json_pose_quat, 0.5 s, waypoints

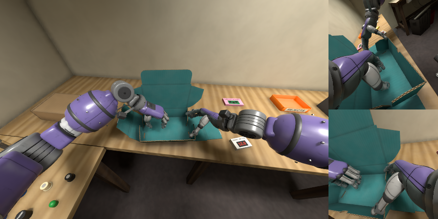R 460 -114 72, -1 71 -70, 99 -9 -11, 96, tips 15 -18 120, 23 109 122, 2 114 121, -12 112 118. L 463 36 52, 0 -1 -100, -7 100 -1, 42, tips 14 -20 125, 21 -78 125, 4 -76 125, -12 -78 122. Base. Head 0 46. Camera 163 0 474, 69 0 -72, 0 -100 0
{"right": {"position": [0.460, -0.114, 0.072], "rotation": [0.297, -0.695, -0.605, -0.249], "gripper": 0.096, "thumb": [0.015, -0.018, 0.120], "index": [0.023, 0.109, 0.122], "middle": [0.002, 0.114, 0.121], "ring": [-0.012, 0.112, 0.118]}, "left": {"position": [0.463, 0.036, 0.052], "rotation": [0.002, 0.033, -0.999, 0.006], "gripper": 0.042, "thumb": [0.014, -0.020, 0.125], "index": [0.021, -0.078, 0.125], "middle": [0.004, -0.076, 0.125], "ring": [-0.012, -0.078, 0.122]}, "base": [0.000, 0.000, 0.000], "head": [-0.001, 0.805]}

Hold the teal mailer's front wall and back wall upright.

{"right": {"position": [0.457, -0.117, 0.073], "rotation": [0.329, -0.685, -0.611, -0.222], "thumb": [0.015, -0.020, 0.118], "index": [0.014, 0.123, 0.113], "middle": [0.010, 0.108, 0.122], "ring": [-0.012, 0.115, 0.117]}, "left": {"position": [0.362, 0.033, 0.095], "rotation": [-0.040, 0.059, -0.997, 0.026], "gripper": 0.044, "thumb": [0.015, -0.017, 0.125], "index": [0.021, -0.077, 0.125], "ring": [-0.012, -0.077, 0.122]}, "head": [0.000, 0.804]}
